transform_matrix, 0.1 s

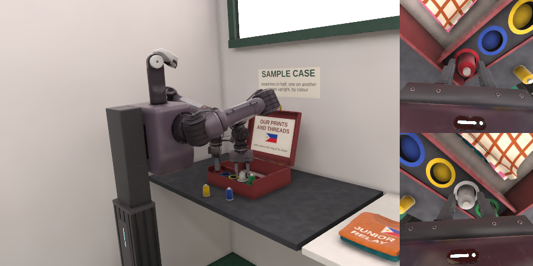R 452 -64 92, 0 0 -100, 69 -72 0, 42. L 456 125 92, 0 0 -100, -72 -69 0, 42. Base. Camera -653 -1185 653, 60 78 -21, 78 -62 -8
right matrix: 0.723 0.691 0.004 0.452 0.691 -0.723 0.004 -0.064 0.006 0.000 -1.000 0.092; gripper: 0.042
left matrix: 0.695 -0.719 0.000 0.456 -0.719 -0.695 0.003 0.125 -0.002 -0.002 -1.000 0.092; gripper: 0.042
base: 0.000 0.000 0.000

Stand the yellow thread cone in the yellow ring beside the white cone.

right matrix: 0.717 0.697 0.003 0.451 0.697 -0.717 0.004 -0.063 0.005 -0.001 -1.000 0.107
left matrix: 0.695 -0.719 0.000 0.456 -0.719 -0.695 0.003 0.126 -0.002 -0.002 -1.000 0.108
